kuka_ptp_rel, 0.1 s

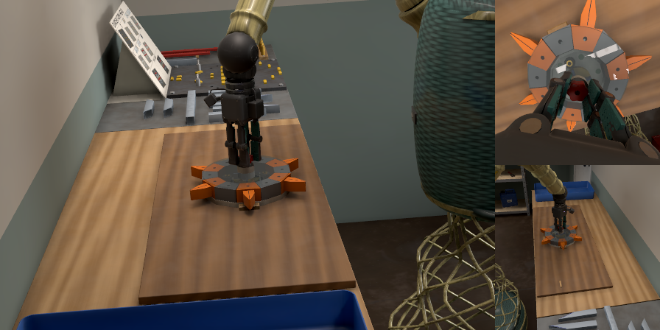R joints 142 0 44 111 -37 -45 96, 587 121 100, 0 1 -100, -52 -85 -1, 31. Torso joints 555. Camera 440 1735 704, 8 -93 -36, -100 -6 -6

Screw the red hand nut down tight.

PTP_REL {A1 0.91, A2 -1.16, A3 -1.16, A4 -0.20, A5 2.83, A6 0.58, A7 4.72}
GRIP(0.0)
